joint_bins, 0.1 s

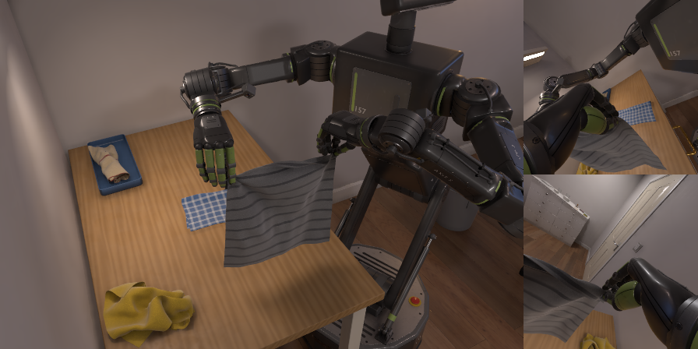R joints 82 40 -60 89 93 -54 -10, 586 -81 1131, 24 34 -91, 52 74 42, 0, tips 15 37 124, 23 49 125, 3 49 126, -13 47 121, -28 49 109. L joints 74 40 -50 110 124 -71 -36, 352 28 1129, -11 -40 -91, 24 88 -42, 0, tips 14 -37 125, 21 -50 125, 4 -49 126, -13 -47 122, -27 -49 110. Torso joints 411. Base. Camera 1063 440 1672, -59 -53 -60, -65 76 -4

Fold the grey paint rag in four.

128 128 128 128 128 128 128 1 128 128 128 128 128 128 128 128 128 128 128 128 128 128 128 128 128 128 128 128 128 128 1 128 128 128 128 128 128 128 128 128 128 128 128 128 128 128 128 128 128 128
